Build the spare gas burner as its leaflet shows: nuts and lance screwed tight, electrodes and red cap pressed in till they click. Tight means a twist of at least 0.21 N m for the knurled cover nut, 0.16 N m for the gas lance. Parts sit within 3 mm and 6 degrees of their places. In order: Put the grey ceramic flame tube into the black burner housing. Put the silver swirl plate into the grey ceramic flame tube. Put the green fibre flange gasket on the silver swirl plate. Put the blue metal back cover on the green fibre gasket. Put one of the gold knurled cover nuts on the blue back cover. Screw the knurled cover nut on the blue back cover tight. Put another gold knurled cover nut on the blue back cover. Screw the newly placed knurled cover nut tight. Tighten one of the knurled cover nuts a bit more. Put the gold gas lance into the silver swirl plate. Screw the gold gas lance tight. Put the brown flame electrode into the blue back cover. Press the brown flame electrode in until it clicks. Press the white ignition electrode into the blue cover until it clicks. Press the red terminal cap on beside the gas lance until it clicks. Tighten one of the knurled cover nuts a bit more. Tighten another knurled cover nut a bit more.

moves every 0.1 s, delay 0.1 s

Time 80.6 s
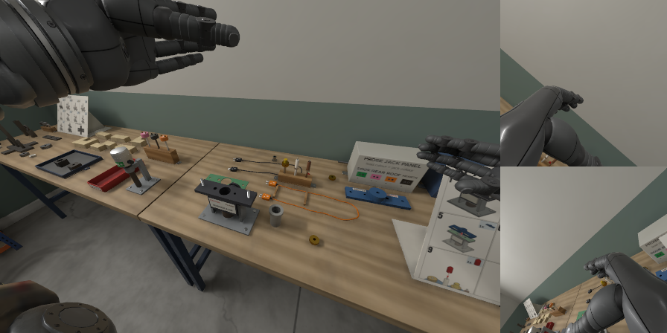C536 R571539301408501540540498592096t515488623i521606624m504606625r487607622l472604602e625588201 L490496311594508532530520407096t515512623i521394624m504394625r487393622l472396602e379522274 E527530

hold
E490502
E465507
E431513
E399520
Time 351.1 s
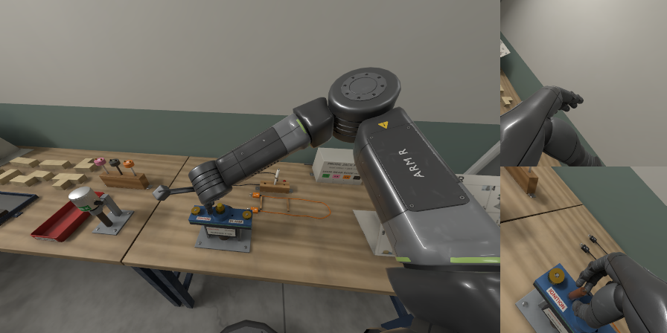C540 R468609332497600496474503596019t515530624i524565625m506564625r490541564l478539556e547526323 L434496296549508587584519450096t515512623i521394624m504394625r487393622l472396602e382515186 E485538

Rr500500502
R501496501
R501492501
R501487501
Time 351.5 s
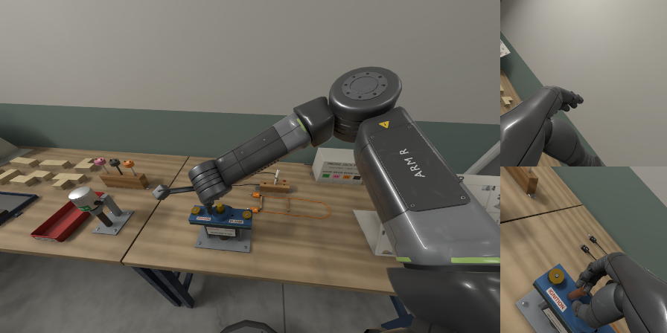C540 R468608332497600496474503596019t515530624i523563625m507564625r490541566l479540559e547526322 L434496296549508587584519450096t515512623i521394624m504394625r487393622l472396602e382515185 E485538

R501484500t500499500
R501483500501500499500t500503500i500496500m500495500
R500485500501500498500
R498490501502500498500i500496500
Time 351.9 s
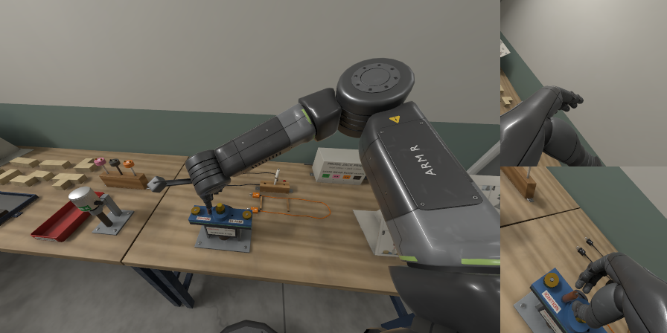C540 R468602332498600497474502596016t515531624i523562625m507562625r490541566l479540559e548523321 L434496296549508587584519450096t515512623i521394624m504394625r487393622l472396602e382515186 E485538

R498496501503500498500t500503500i500496500m500495500e491493496
R498499501502500498500i500496500m500495500
Rt500503500i500496500m500495500
Rt500503501i500495500m500495500
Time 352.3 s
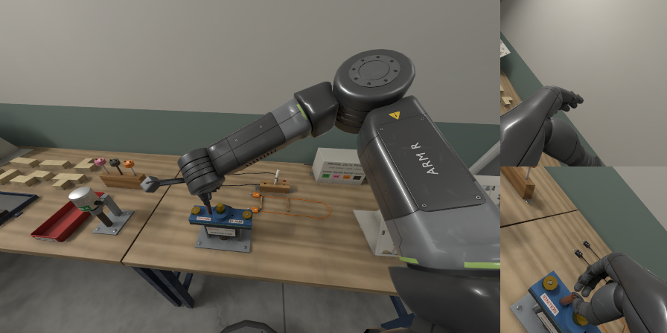C539 R467601333501600500474500596006t515535624i523556625m507555625r490541566l479540559e545520320 L434496296549508587584519450096t515512623i521394624m504394625r487393622l472396602e382515186 E485538

Ri500495500m500495500
Rt500504500i500495500
Rt500505500
R501499501t500506500
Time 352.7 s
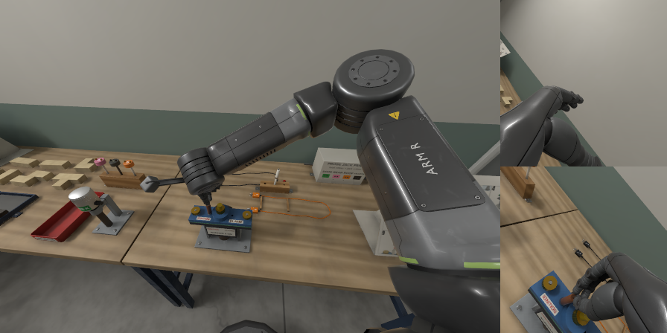C539 R467601333501600500474500596000t515539624i524551626m507550625r490541566l479540559e545520320 L434496296549508587584519450096t515512623i521394624m504394625r487393622l472396602e382515186 E485538

Rt500502499
Rt501508497i499496498m499496498r500500498l500500499
Rt500505498i499497499m499497499r500500497l500500497
Rt500504499m500498499
Rr500500497
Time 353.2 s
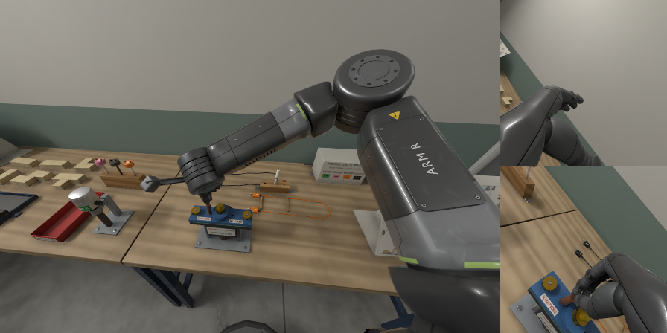C539 R467601333501600500474500596000t515541624i523550625m506550625r490541564l479540557e546520320 L434496296549508587584519450096t515512623i521394624m504394625r487393622l472396602e382515186 E485538

R501501500r500500497l500501498
R501502500i500498499r500501498
R501504500
R501504500
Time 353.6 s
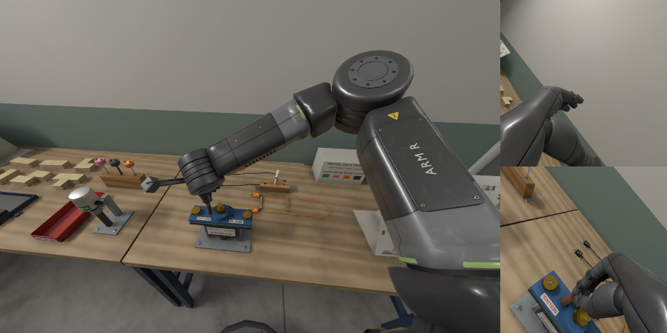C539 R467601333501600500474500597000t515541624i524550625m507550625r490541561l478541555e545521320 L434496296549508587584519450096t515512623i521394624m504394625r487393622l472396602e382515186 E485538

R501505500
R501505500
R501505500
R501505501t501506498i499498500m499497499
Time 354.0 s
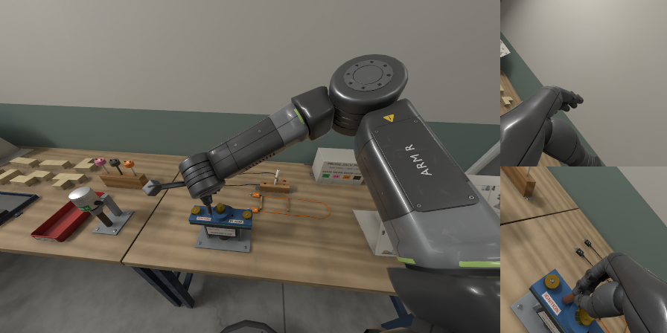C539 R467604333501600500474501596000t515543624i524549625m507549625r490541561l478541555e545522320 L434496296549508587584519450096t515512623i521394624m504394625r487393622l472396602e382515186 E485538

R501505501t501507497i499496499m499495498r499500499
R502507500500500500500t501508497i499496499m499495498l500500499
R502509500t501509496i499496498m500495498r500501498
R502511501t502511496i499496498r500501498l500500498
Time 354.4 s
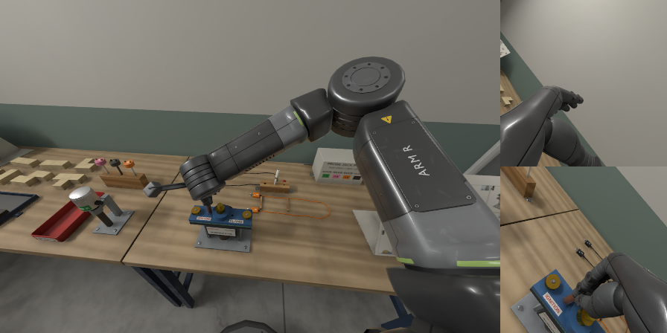C539 R466604333500600501474499596000t514542624i523546624m506546624r490541560l478541554e545523321 L434496296549508587584519450096t515512623i521394624m504394625r487393622l472396602e382515186 E485538

R502513501t502513495r500501498
R502515501t501515495i499497499m499495498r500501498e499512505
R502517500499500499500t502516494i499496499m499495497l500501499e498515506
R503520500t502517493r500501498l500501499e499518507
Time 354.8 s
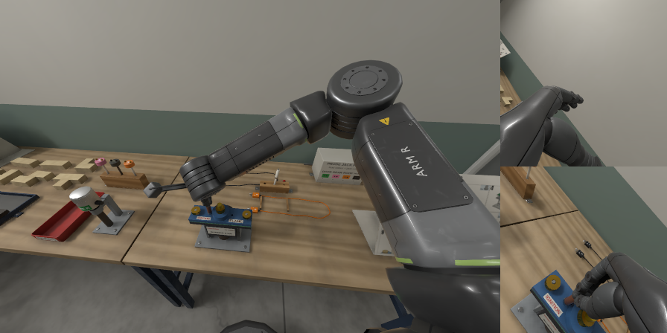C539 R466604334499600502474498596000t514540624i522544623m506545624r490543558l478541553e545525323 L434496296549508587584520450096t515512623i521394624m504394625r487393622l472396602e381515187 E485538

R503521500t503518493i499496498m500495497l500501499e497517506
R503522500t502518493
R500500503500500500500i499498499l501500499e499497499
Re499495498
